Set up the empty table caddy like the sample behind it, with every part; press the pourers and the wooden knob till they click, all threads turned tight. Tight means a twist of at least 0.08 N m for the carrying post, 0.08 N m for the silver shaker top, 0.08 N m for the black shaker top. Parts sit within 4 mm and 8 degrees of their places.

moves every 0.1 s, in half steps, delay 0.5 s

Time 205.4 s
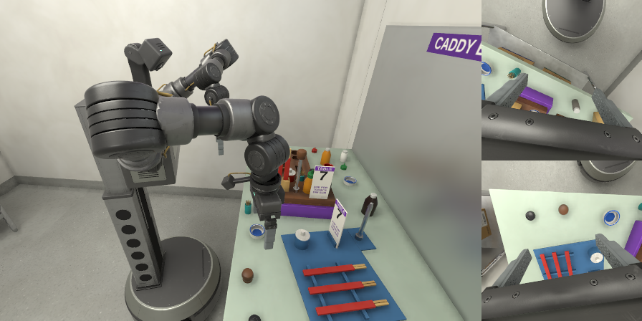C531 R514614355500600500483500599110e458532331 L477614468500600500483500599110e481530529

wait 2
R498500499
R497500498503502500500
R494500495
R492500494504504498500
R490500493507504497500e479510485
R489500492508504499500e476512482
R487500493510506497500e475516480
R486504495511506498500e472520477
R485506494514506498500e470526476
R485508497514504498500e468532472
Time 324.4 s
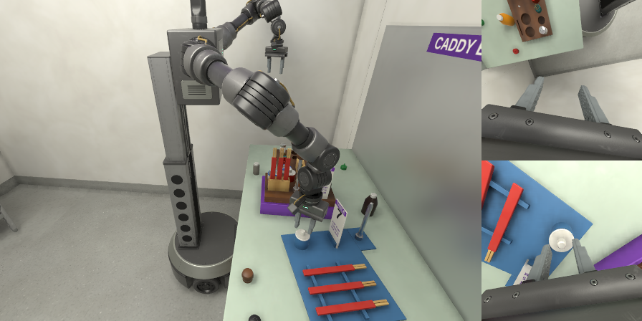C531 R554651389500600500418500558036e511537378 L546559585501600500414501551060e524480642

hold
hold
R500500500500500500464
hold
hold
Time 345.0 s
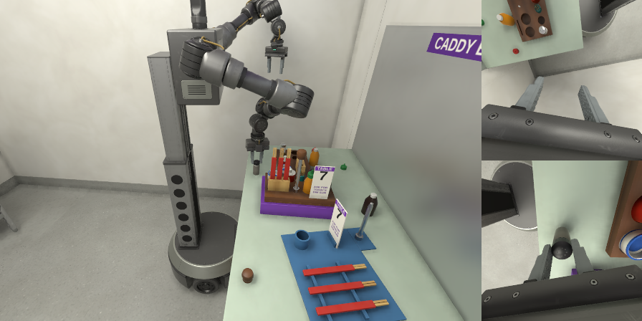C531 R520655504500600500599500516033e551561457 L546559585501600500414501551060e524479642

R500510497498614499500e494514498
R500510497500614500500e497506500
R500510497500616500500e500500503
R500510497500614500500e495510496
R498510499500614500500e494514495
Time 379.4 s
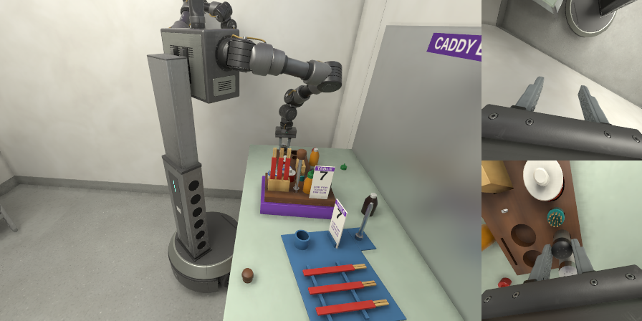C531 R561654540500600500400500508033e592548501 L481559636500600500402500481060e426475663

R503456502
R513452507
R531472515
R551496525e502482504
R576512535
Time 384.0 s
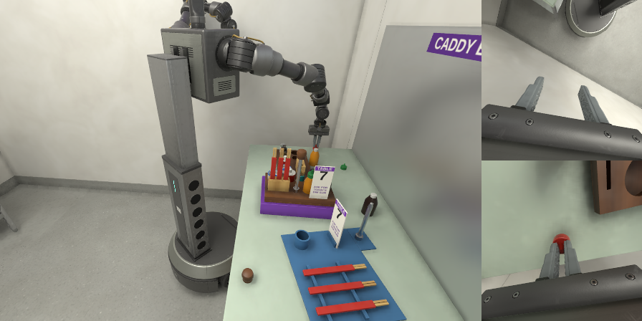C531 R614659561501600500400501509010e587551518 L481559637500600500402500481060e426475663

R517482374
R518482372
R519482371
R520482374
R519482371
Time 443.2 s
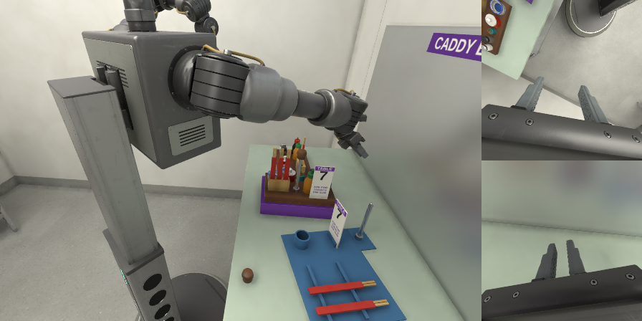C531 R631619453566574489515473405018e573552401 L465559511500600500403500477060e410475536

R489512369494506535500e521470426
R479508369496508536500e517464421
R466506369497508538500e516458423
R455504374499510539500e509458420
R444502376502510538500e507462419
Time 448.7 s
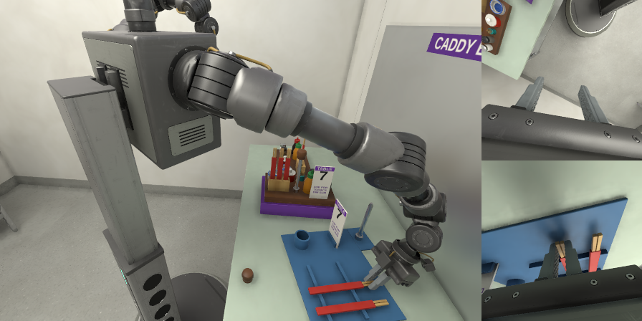C531 R596666351458591494513500401012e578560350 L465559511500600500403500477060e410475536

R493400571536466509500
R495400575537466507500e507440493
R495398575539466504500e507442490
R493400574539468504500e504450495
R493398574540468502500
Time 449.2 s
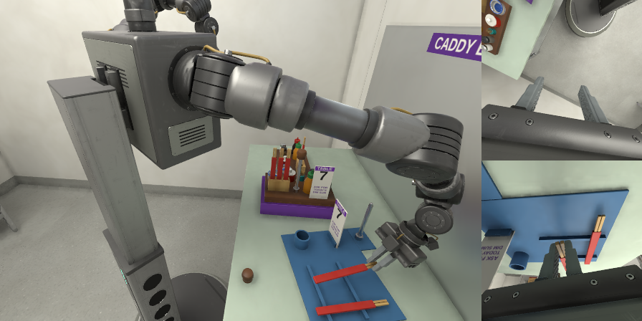C531 R596649357456590502528516405012e580547341 L465559510500600500403500477060e410475536

R494402573540468499500
R496398574541468498500e503452502
R496400574541470498500e501450508
R495400575541470495500
R495400575542472493500
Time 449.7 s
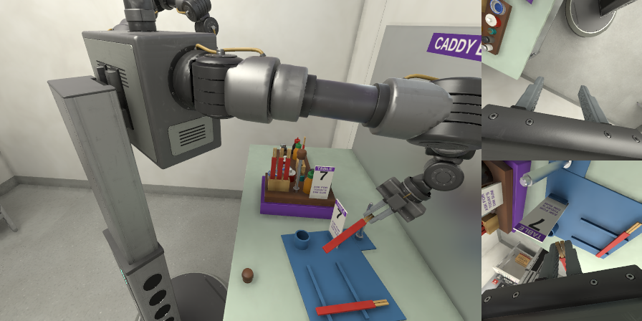C531 R594619379449584520556550434012e582529337 L465559511500600500403500477060e410475536

R496400571543472492500
R496398571543472492500
R497402569540476489500
R497414562535480489500
R496430549531484491500
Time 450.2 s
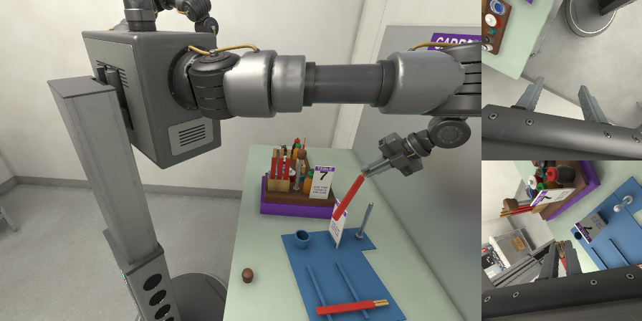C531 R593594398445577534572564472012e582519338 L465559511500600500403500477060e410475536

R497450535522488494500
R499474519512494497500
R501490508
hold
hold
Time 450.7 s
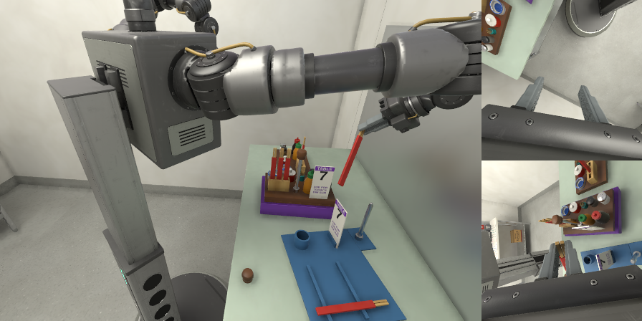C531 R592566417443566548580558515012e582510341 L465559511500600500403500477060e410475536

hold
hold
hold
R498500499
hold
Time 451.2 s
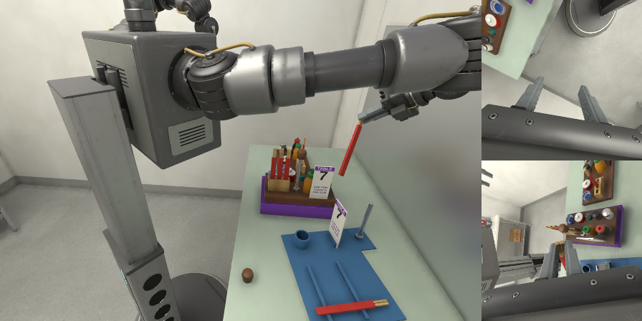C531 R592563419443565550581556520012e582509342 L465559511500600500403500477060e410475536

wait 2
B500500503
B500500514
B500500529
R496500505500498500500 L496500502 B500500543
R494498508 L494502505 B500500554
B500500563
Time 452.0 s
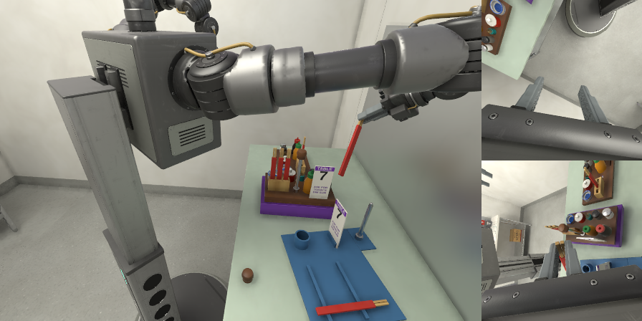C531 R592563419443565550581556520012e582509341 L465559511500600500403500477060e410475536

B500500570
R497500500 B500500572
B500500570
B500500565
B500500559
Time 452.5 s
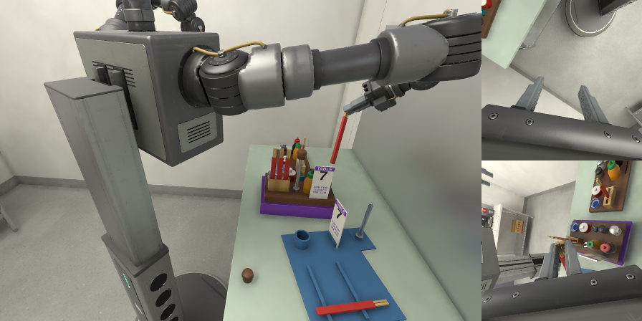C531 R587563443436564541576556533012e587509360 L448559514500600500407500463060e393475532

B500500548
R502500497 B500500536
B500500521
R505500496 L504498498
R506500495 L507498497
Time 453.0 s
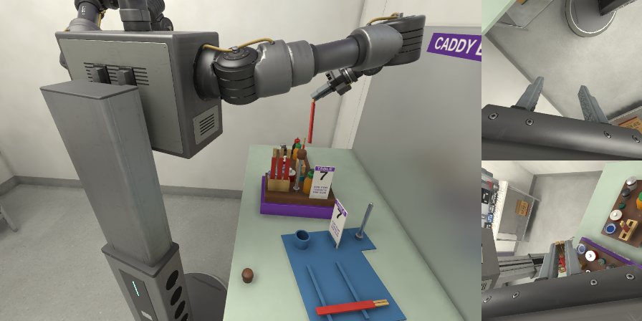C531 R567563484427565521564556553012e591509409 L414559514500600500421500438060e354475513

R505500496
hold
hold
hold
hold
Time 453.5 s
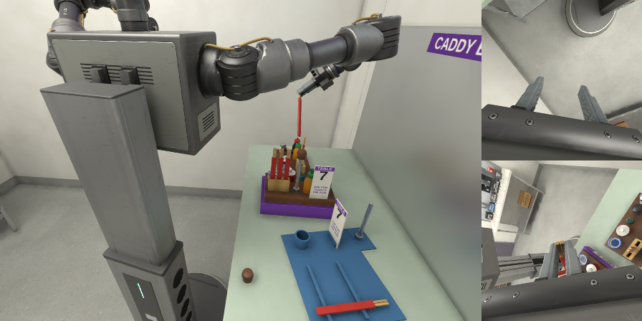C531 R561563493425565516560556557012e590509421 L406559512500600500426500433060e346475507

hold
hold
R501502498 L501502498
R500510500e500510500 L500510500e500510500
R499522502e500524500 L499522502e500524500
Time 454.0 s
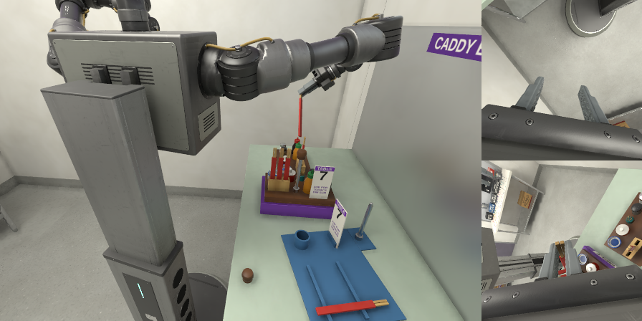C531 R561563493425565516560556557012e590509420 L406559512500600500426500433060e346475508

R497536500e500536500 L499536502e500536500
R500548500e500544500 L500548500e500544503
R501552498e500548500 L500552500e500548503
R500546500e500546500 L500546500e499546502
R500544500e500544500 L498544499e499544502
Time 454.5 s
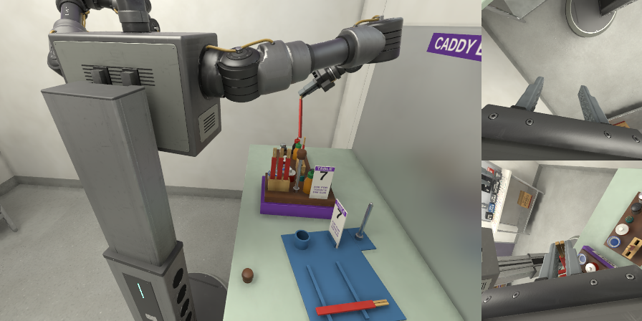C531 R561565493425565516560556557012e590510420 L407560512500600500426500433060e346476508

R498538499e500540500 L498538499e500540500
R498540499e500540500 L498540499e500540500
R500538500e500538500 L500538500e501538498
R500540500e500540500 L500542500e500540500
R500540500e500540500 L501540498e500540500
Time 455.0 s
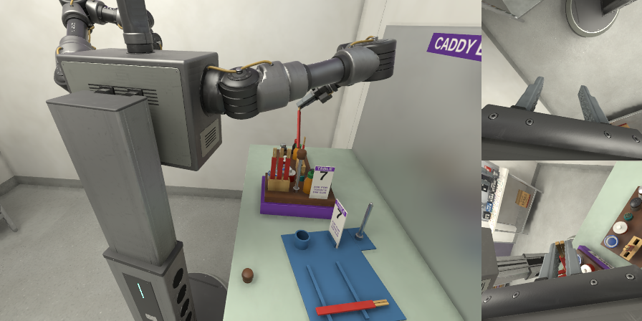C531 R561579493425564516560556557012e590524420 L407574512500600500426500433060e346490508

R500538500e500540500 L501536498e500540500
R500530500e500536500 L500530500e499536494
R498516499e498522499 L499518502e499522494
Re500510500 L498504499
hold
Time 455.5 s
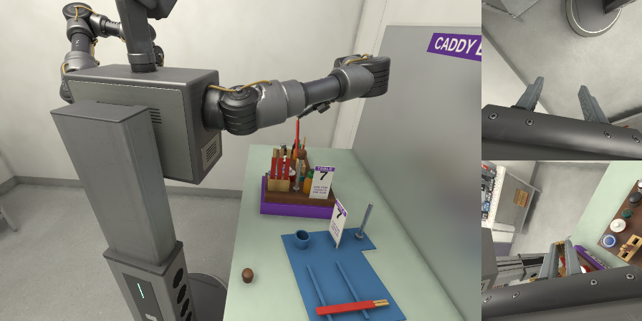C531 R561589493425565516560556557012e590532420 L406584512500600500426500433060e346499508

hold
hold
hold
R507502500509492501500
R516506502519482504500
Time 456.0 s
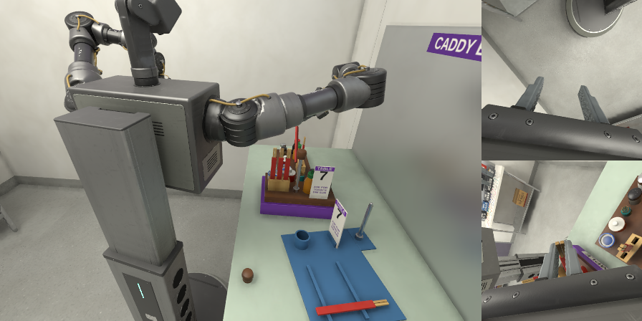C531 R561594493425565516560556557012e590540420 L406589512500600500426500433060e346505507

R524512505530470507500
R530516507540462509500
R536520509551458512500 L500502503
R538524505558456512500e480506545
R535524503553462511500e495524521
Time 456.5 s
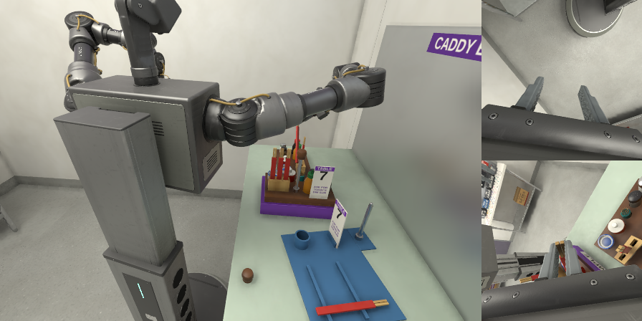C531 R562594493424563516557553562012e590540421 L406589512500600500426500433060e346506507

R530520499546468511500e504536505
R521516498533478509500e505536496
R513512499523486506500e505530494
R504506501512494504500e505518496
hold
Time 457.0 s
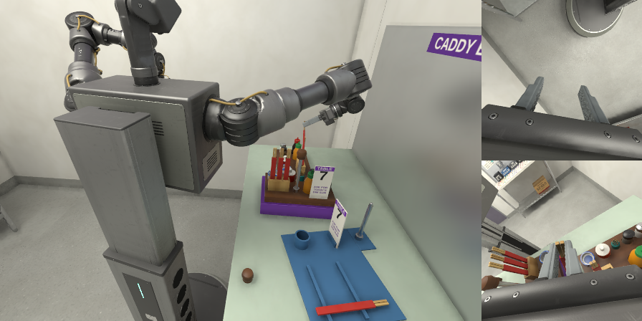C531 R571599495414550510524522595012e584538434 L406590512500600500426500433060e346506508

hold
hold
R500500500
R499504502
R498508503
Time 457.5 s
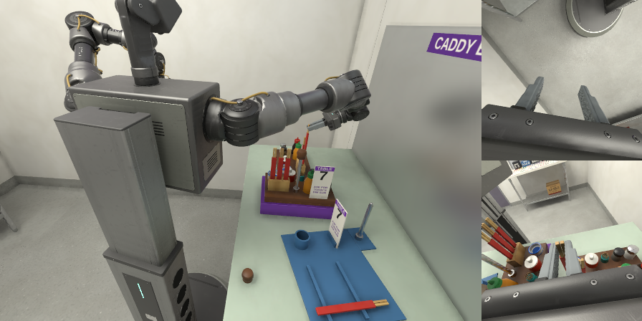C531 R575602495410542507508500600012e585546435 L407589512500600500426500433060e346506508

R498510503
R499510502
R498512499
R498512499
R500512500
R500510500
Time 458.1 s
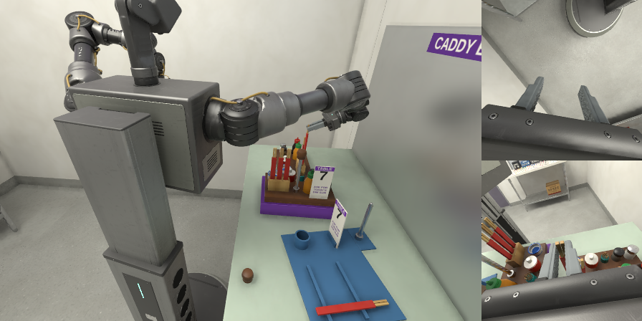C531 R575604495410542507508501600012e585547435 L407589512500600500426500433060e346506508

R500510500
R500510500
R498512499
R500512500
R500510500
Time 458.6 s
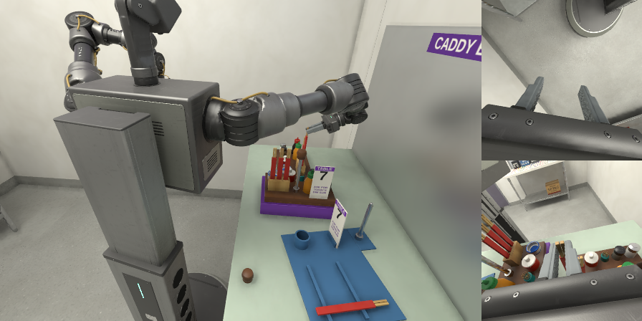C531 R575607495410542507508501600012e585549436 L407589512500600500426500433060e346506508

R500510500
R498512499
R498512499
R500510500
R500510500
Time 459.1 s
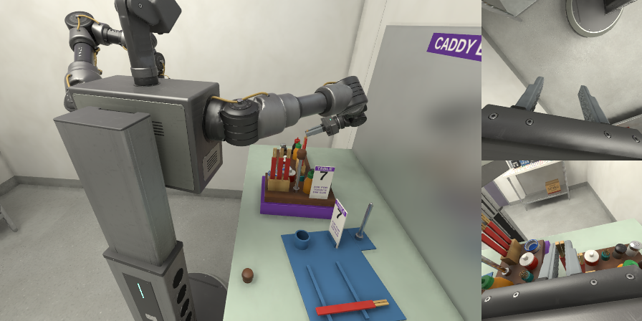C531 R575610495410542507508500600012e585551436 L407589512500600500426500433060e346506508

R500510500
R500510500
R500512500
R500512500
R500510500
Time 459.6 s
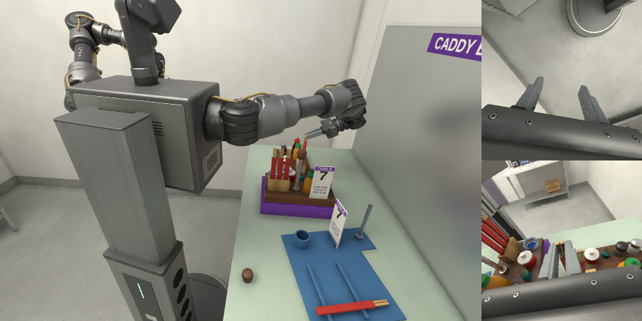C531 R575613495410542507508500600012e585553437 L407589512500600500426500433060e346506508

R498510499
R498512499
R500512500
R500510500
R500510500
